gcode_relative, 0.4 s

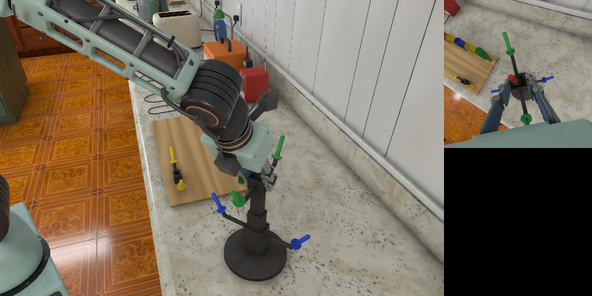R 475 -205 242, 48 14 -86, 29 -96 1, 37. Base. Camera 101 -559 680, 51 64 -58, 77 -64 -2

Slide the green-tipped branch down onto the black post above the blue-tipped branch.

G91 G1 X0.1 Y0.3 Z-46.0 A0.0 B0.0 C0.0 S28.0
